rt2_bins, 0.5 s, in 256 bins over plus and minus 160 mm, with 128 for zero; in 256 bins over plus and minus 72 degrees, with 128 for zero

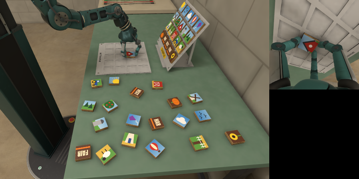R 340 346 845, -7 3 -100, -94 -35 5, 44, tips 0 -51 153, 17 10 152, -17 10 152. Base. Camera 603 -464 1378, -19 70 -69, 96 27 1

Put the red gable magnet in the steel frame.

0 128 128 128 128 128 128 170 128 118 128 128 128 128 128 128 128 128 128 128
